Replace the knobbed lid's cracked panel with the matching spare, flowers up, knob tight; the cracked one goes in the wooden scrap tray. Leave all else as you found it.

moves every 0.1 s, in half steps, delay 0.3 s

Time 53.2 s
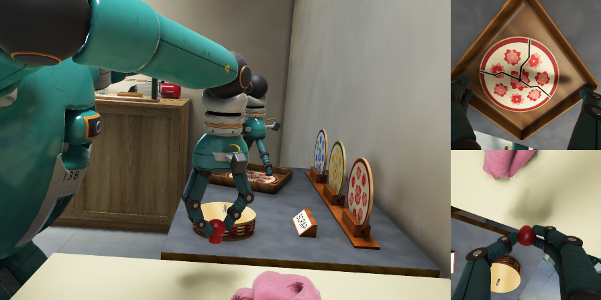C512 R503559417500600500408500460021t500481644i512518646m488518646e459488359 L528568557509600501536498407126t500593634i512408635m488408635e465491599

L535486399505508464500e545498455
L535488399505508464500e548498446
L535488399507510463500
L535490401507510465500
L535488401507510463500
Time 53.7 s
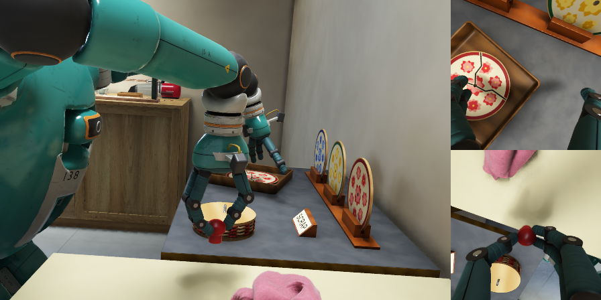C512 R503559417500600500408500460021t500480644i512518646m488518646e459488359 L538561532541591505527493404126t500594633i512407634m488407635e473489592

L535490401507510463500
L535490401507510463500e544518412
L537490401507510463500e537518411
L537488401507510463500e531520409
L535492405507508463500
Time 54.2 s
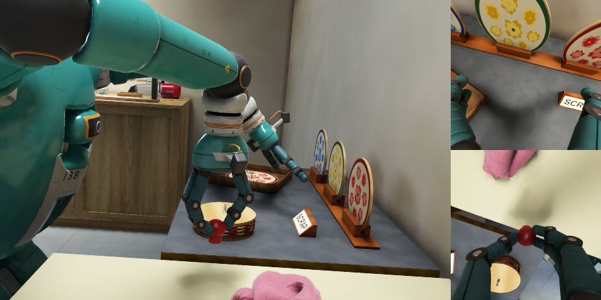C512 R503559417500600500408500460021t500480644i512518646m488518646e459488359 L548558504570571506516493402126t500594633i512407634m488407635e487493572

L535492407507510463500
L536496423507510463500
L536504445507508463500e505528435
L531512466506508469500e502504442
L527512482504508476500e498476442
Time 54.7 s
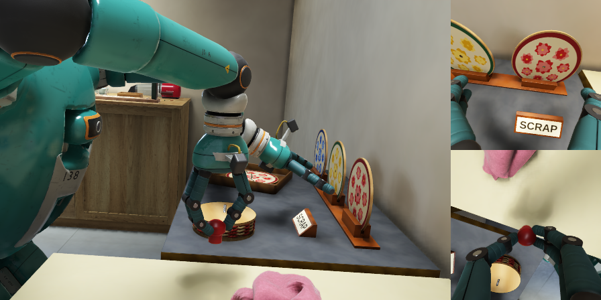C512 R503559416500600500408500460021t500480644i512518646m488518646e459488359 L559554476592540502504496400126t500594633i512407634m488407635e495502543

L522508496503506484500e496472450
L514504501501502492500e496482472
Le499496488
L502502502500500500500
hold
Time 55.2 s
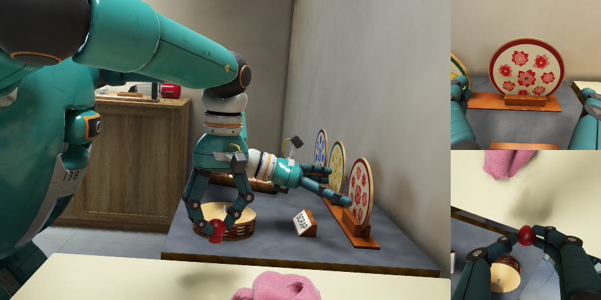C512 R503559416500600500408500460021t500480644i512518646m488518646e459488359 L566556471598520498498500400126t500594633i512407634m488407635e495499530

hold
hold
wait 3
L504502500t500497501i500502501m500501500
L512504499t500494504i500504503m500503502
L522506498t500498501i500501501m500501500
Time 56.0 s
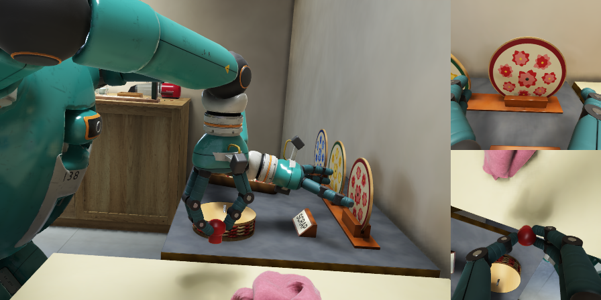C512 R503559417500600500408500460021t500480644i512518646m488518646e459488359 L566556471598520498498500400126t500594633i512407634m488407635e495499529

L530508498t500497502i500502502m500502501
L536508497t500502499i500499500m500499500e499512484
L538508495m500499500
L530506496i500500499
L520506500500500500500m500501500
